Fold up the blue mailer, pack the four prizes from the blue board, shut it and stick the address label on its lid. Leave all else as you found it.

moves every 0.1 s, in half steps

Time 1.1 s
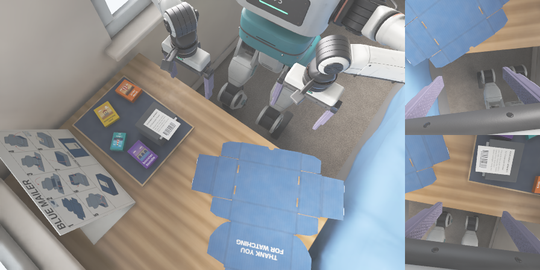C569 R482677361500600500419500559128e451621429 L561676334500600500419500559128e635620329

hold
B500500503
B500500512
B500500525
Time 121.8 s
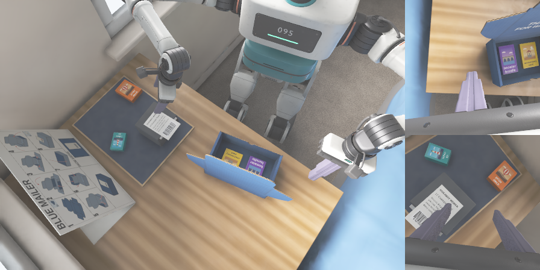C569 R447702365460591511498488599091e440637425 L574695291474595485412483543000e658652326

R429502547496534514500
R429502549498534514500
R427502549498534514500
R427502547496534514500
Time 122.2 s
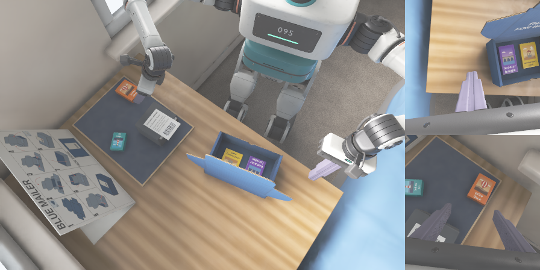C569 R433702374455588518522491597091e438640434 L574695291474595485412483543000e658652326

R429502549496534514500
R431506549496534514500
R441528541498528514500
R453552533498522510500e496516512
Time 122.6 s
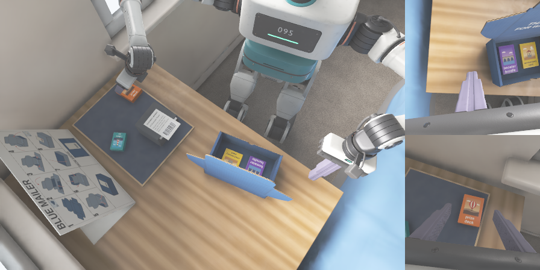C569 R416705386452583529549498587091e436645440 L574695291474595485412483544000e658652326

R474572516498512506500e496520502
R492576504e496526492
R500548500e496522496
R502514500500500500500e498510500
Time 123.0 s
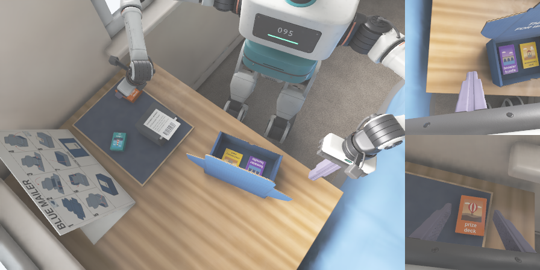C569 R412719388452582531554500584091e435649440 L574695291474595485412483543000e658652326

Re500498500
hold
R500500498
R500502500
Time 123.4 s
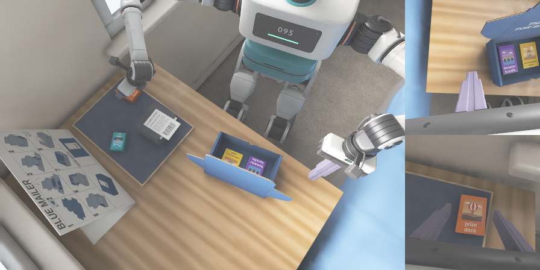C569 R412719388452582531554500584091e435649440 L574695291474595485412483543000e658652326

R500508502
R500516502
R500524502
R500528500
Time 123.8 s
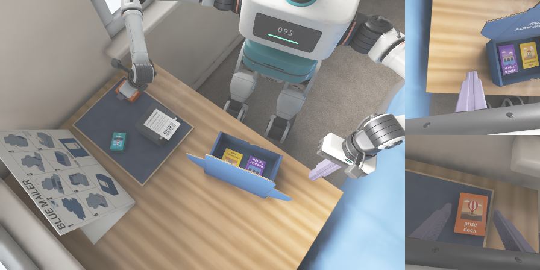C569 R412723389452582531554500584091e435650440 L574695291474595485412483543000e658652326

R500528500
R500526500
R500516500
hold
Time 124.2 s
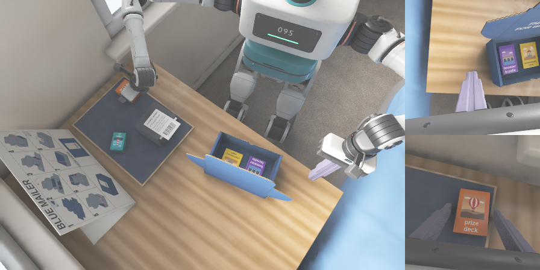C569 R412728389452582531554500584091e435652439 L574695291474595485412483543000e658652326

hold
R500500500500500500496
hold
hold
R500500500500500500496
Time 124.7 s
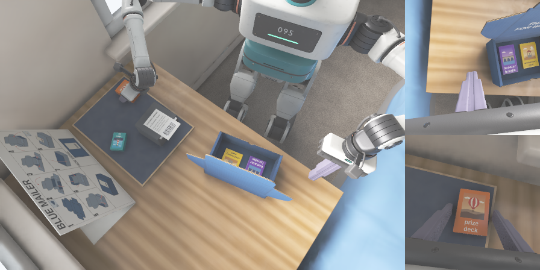C569 R412728389452582531554500584087e435652439 L574695291474595485412483543000e658652326

hold
R500500500500500500496
hold
R500500500500500500496
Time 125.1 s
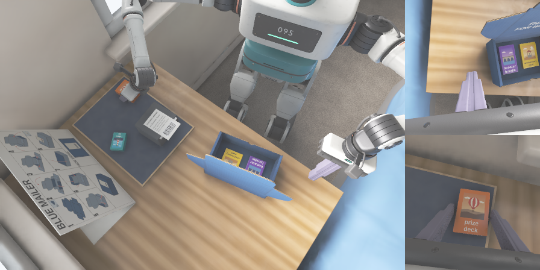C569 R412728388452582531554500584075e435652439 L574695291474595485412483543000e658652326

hold
R500500500500500500496
hold
R500500500500500500496
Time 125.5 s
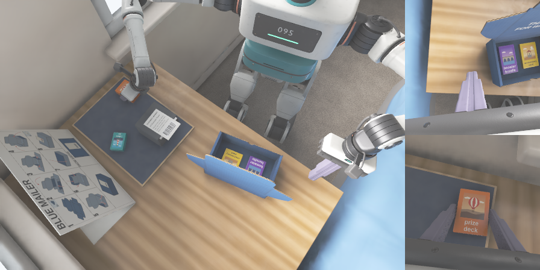C569 R412728388452582531554500584067e435652439 L574695291474595485412483543000e658652326

hold
R500500500500500500496
hold
R500500500500500500496
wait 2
R500454500
R504408498
